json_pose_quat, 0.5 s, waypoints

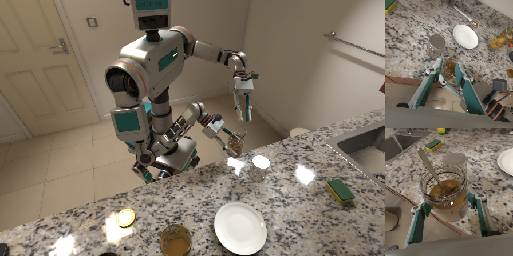R 591 -231 105, 86 -11 -50, -12 -99 0, 75. L 591 -166 242, 37 -66 -66, -75 -63 22, 32. Camera 663 -922 821, -30 68 -67, 92 40 0
{"right": {"position": [0.591, -0.231, 0.105], "rotation": [0.031, 0.866, -0.054, 0.497], "gripper": 0.075}, "left": {"position": [0.591, -0.166, 0.242], "rotation": [0.260, 0.843, -0.342, 0.323], "gripper": 0.032}}

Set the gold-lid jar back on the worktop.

{"right": {"position": [0.590, -0.232, 0.106], "gripper": 0.065}, "left": {"position": [0.598, -0.177, 0.232], "rotation": [0.269, 0.837, -0.356, 0.317], "gripper": 0.029}}
